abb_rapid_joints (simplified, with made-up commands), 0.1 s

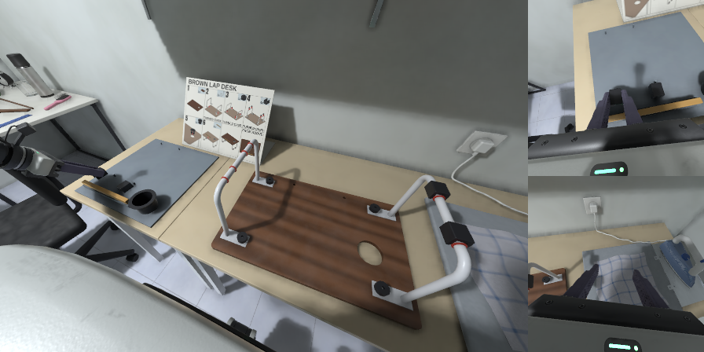R joints 129 89 -105 121 -109 85 51, 473 -466 279, 61 -23 -76, -35 -94 0, 80. L joints 102 99 -120 49 -43 58 -71, 350 775 62, 61 -5 -79, -9 -100 -1, 27. Torso joints 270. Base. Head 22 45. Camera 145 31 502, 66 27 -70, 38 -93 0
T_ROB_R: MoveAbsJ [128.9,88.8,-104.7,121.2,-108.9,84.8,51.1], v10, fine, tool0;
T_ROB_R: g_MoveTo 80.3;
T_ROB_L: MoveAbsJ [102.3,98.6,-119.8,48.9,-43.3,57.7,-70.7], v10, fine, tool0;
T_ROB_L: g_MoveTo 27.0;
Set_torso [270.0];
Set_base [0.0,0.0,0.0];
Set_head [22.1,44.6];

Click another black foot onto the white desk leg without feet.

T_ROB_L: MoveAbsJ [101.6,100.2,-112.8,50.1,-49.4,61.2,-67.4], v300, fine, tool0;
T_ROB_L: g_MoveTo 0.0;
Set_head [22.0,44.6];
